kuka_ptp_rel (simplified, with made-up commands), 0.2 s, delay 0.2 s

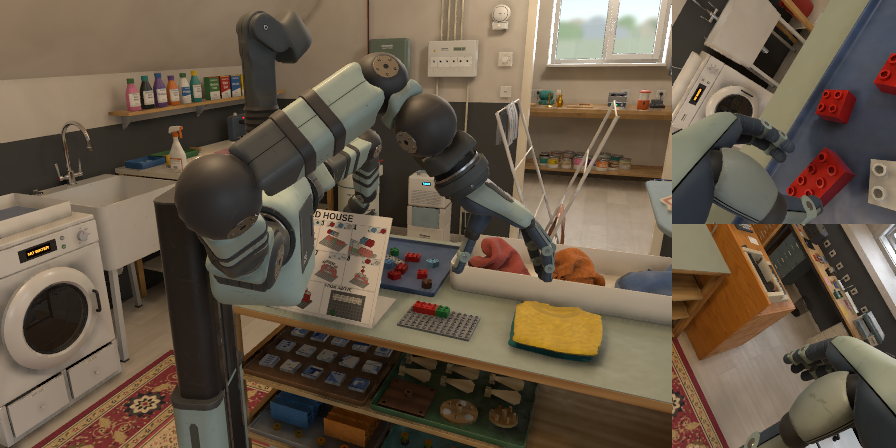R joints 170 59 50 103 84 -20 -53, 435 -355 442, 0 0 -100, 100 0 0, 81, tips 13 -10 103, 18 89 104, 3 90 105, -11 90 102. L joints 121 55 -48 82 18 -22 77, 100 712 54, -2 -1 -100, 86 -51 -1, 44, tips 13 -11 104, 20 -67 105, 6 -68 106, -8 -34 55. Torso joints 795. Base. Camera 311 -975 701, -12 94 -31, 99 12 -2

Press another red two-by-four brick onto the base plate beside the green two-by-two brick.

L: GRIP(44.7)
